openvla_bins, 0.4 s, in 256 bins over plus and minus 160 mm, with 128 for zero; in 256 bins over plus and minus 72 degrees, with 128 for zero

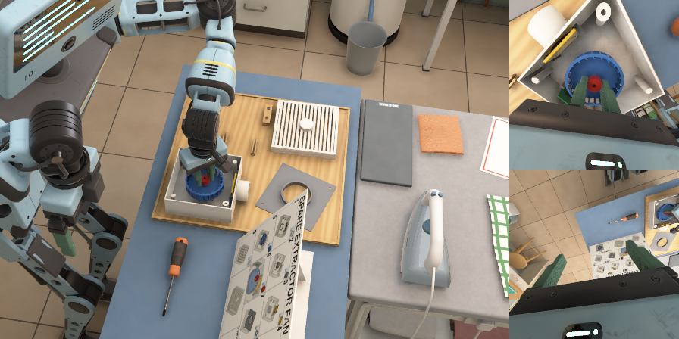R -277 78 1064, -4 61 79, 21 -77 60, 110. L -129 23 1694, -4 60 80, -87 37 -32, 24. Base. Camera 1434, 4 -60 -80

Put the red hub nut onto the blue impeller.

128 128 128 128 128 128 255 128 128 128 127 150 158 33 128 128 128
